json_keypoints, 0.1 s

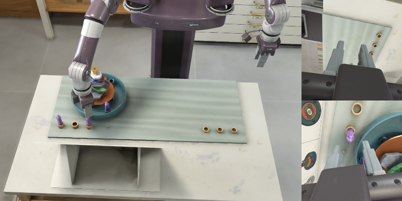R 545 -370 871, 0 -2 -100, -89 -47 1, 42. L 395 308 1032, -1 0 -100, 100 1 -1, 31. Base. Camera 1348 -105 1972, -62 -1 -79, -3 100 2
{"right": {"points": [544.3, -366.9, 990.7, 571.9, -355.2, 870.5, 517.4, -383.9, 871.0]}, "left": {"points": [396.5, 307.7, 1151.5, 420.4, 307.8, 1031.2, 369.3, 307.3, 1031.8]}, "base": [0.0, 0.0, 0.000]}

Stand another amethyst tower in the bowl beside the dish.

{"right": {"points": [548.5, -373.1, 977.5, 575.1, -358.8, 857.3, 521.5, -389.0, 857.6]}, "left": {"points": [396.0, 308.0, 1151.7, 419.9, 308.0, 1031.4, 368.8, 307.4, 1032.1]}, "base": [-0.1, -0.1, 0.000]}
